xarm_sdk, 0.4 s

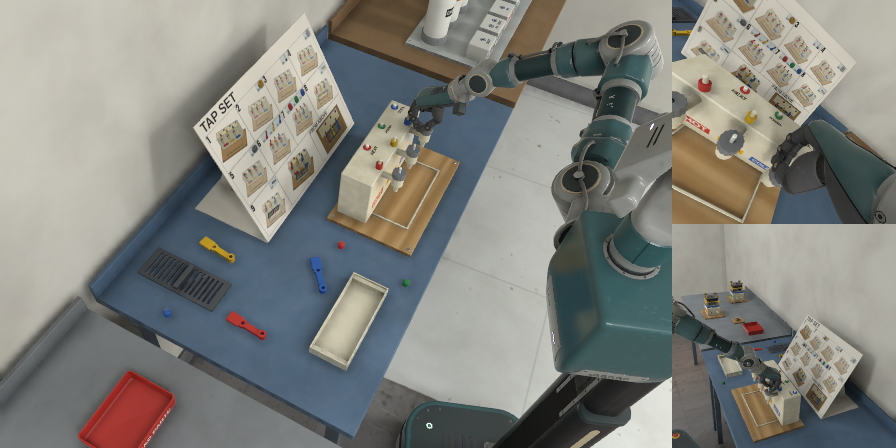R 297 -629 981, 2 1 -100, 94 -35 1, 0, tips 28 47 117, 24 53 123, 7 58 124, -10 43 56, -22 42 51. Base. Camera 469 510 2042, 1 -60 -80, -99 -11 7
arm.set_servo_cartesian([296.6, -628.5, 981.3, 179.2, -0.8, 69.6])
arm.set_gripper_position(0)
arm.move_thumb(27.9, 47.2, 116.8)
arm.move_index(23.7, 53.0, 123.1)
arm.move_middle(6.7, 58.0, 124.1)
arm.move_ring(-9.8, 42.7, 56.1)
arm.move_little(-22.1, 42.0, 50.6)
base.move(0.0, 0.0, 0.0)

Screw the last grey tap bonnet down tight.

arm.set_servo_cartesian([287.6, -630.8, 978.6, 180.0, -0.5, 69.3])
arm.set_gripper_position(270)
arm.move_thumb(12.4, 16.9, 123.4)
arm.move_index(26.4, 61.6, 123.7)
arm.move_middle(7.1, 70.2, 125.6)
arm.move_ring(-9.9, 41.2, 57.1)
arm.move_little(-21.6, 41.5, 50.9)
base.move(-0.4, 0.3, -0.1)
